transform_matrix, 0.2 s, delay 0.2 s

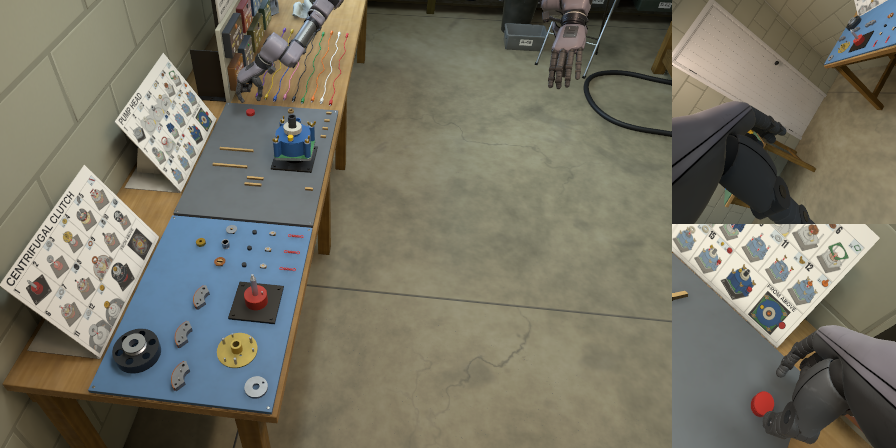R 381 -629 73, 1 0 -100, 33 -94 0, 27, tips 15 18 124, 23 75 126, 5 43 74, -11 40 66, -27 38 59. L 522 386 407, 26 20 -94, -95 24 -21, 96, tips 15 12 123, 26 -105 124, 5 -106 125, -16 -106 122, -40 -102 103. Base. Camera 2026 210 1213, -68 -21 -70, -29 96 0
right matrix: 0.943 0.333 0.005 0.381 0.333 -0.943 0.004 -0.629 0.006 -0.003 -1.000 0.073; gripper: 0.027; thumb: 0.015 0.018 0.124; index: 0.023 0.075 0.126; middle: 0.005 0.043 0.074; ring: -0.011 0.040 0.066; little: -0.027 0.038 0.059
left matrix: -0.185 -0.946 0.264 0.522 -0.949 0.242 0.201 0.386 -0.254 -0.214 -0.943 0.407; gripper: 0.096; thumb: 0.015 0.012 0.123; index: 0.026 -0.105 0.124; middle: 0.005 -0.106 0.125; ring: -0.016 -0.106 0.122; little: -0.040 -0.102 0.103
base: 0.000 0.000 0.000

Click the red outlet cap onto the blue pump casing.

right matrix: 0.981 0.193 0.001 0.376 0.193 -0.981 -0.007 -0.639 0.000 0.007 -1.000 0.067; middle: 0.005 0.043 0.075
left matrix: -0.186 -0.946 0.264 0.522 -0.949 0.242 0.200 0.387 -0.254 -0.213 -0.943 0.407
